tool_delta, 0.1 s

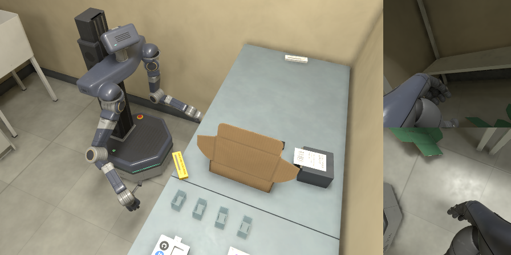R -365 1445 743, -53 60 60, 59 77 -25, 96, tips 15 -12 123, 21 106 124, 4 107 126, -12 107 122, -28 104 102. L 176 1407 1212, 37 84 -39, -93 35 -12, 40, tips 14 -19 124, 21 -74 126, 4 -74 125, -12 -75 122, -28 -77 109. Base. Camera 1783, 0 74 67, 100 0 0

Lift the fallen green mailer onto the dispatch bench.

R500500500t500500500i500500500m500500500r500501500l500500500 L519492509512508514501t500500500i500500500m500500500l500500500 B500500500
